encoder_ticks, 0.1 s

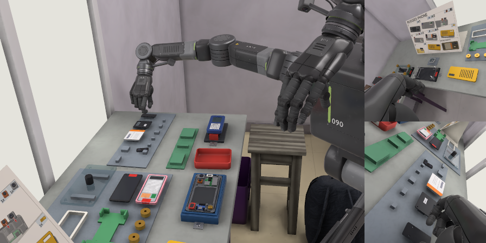R joints 118 89 -119 41 133 -87 -94, 322 -708 34, 0 0 -100, 73 69 0, 16, tips 17 25 107, 17 69 108, 6 43 74, -10 40 66, -21 39 59. L joints 136 35 -79 110 97 -101 76, 396 95 343, 0 0 -100, -100 0 0, 96, tips 15 12 123, 21 -106 124, 4 -106 125, -13 -107 122, -28 -104 102. Torso joints 217. Base. Camera 915 527 660, -46 -77 -45, -84 54 -7
3396,3055,691,2510,3560,1053,978,16,17,25,107,17,69,108,6,43,74,-10,40,66,-21,39,59,3601,2447,1152,3299,3149,896,2911,96,15,12,123,21,-106,124,4,-106,125,-13,-107,122,-28,-104,102,217,0,0,2048

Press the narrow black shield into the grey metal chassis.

3365,3046,674,2501,3599,1068,954,16,17,25,107,17,68,108,6,44,75,-10,40,66,-21,39,60,3601,2447,1152,3299,3148,896,2911,96,15,12,123,21,-106,124,4,-106,125,-13,-107,122,-28,-104,102,217,0,0,2048
